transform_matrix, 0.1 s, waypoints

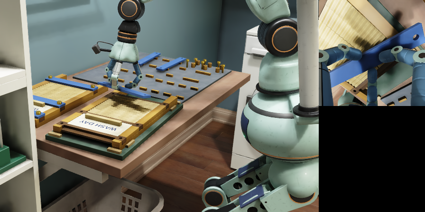R 447 107 87, 11 15 -98, -8 -98 -16, 33, tips 0 -27 133, 18 11 131, -22 14 133. Base. Camera 148 1351 550, 12 -92 -38, -99 -15 4
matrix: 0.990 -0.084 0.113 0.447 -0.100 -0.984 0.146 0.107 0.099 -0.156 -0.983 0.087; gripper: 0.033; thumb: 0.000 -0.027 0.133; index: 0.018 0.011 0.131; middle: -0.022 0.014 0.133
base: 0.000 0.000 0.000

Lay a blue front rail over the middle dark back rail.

matrix: 0.986 0.094 0.137 0.455 0.069 -0.981 0.181 0.187 0.152 -0.169 -0.974 0.085; gripper: 0.018; thumb: 0.000 -0.024 0.131; middle: -0.019 0.011 0.131
